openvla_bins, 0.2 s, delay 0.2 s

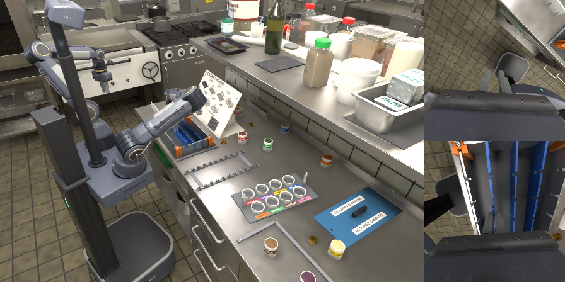R -210 -65 1664, 0 81 59, 87 -30 40, 3. L -631 -300 1708, 1 81 59, 88 27 -39, 18. Base. Camera 1009, 0 -81 -59

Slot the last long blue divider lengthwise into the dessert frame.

128 134 132 128 128 128 0 128 128 128 128 128 128 43 128 128 128
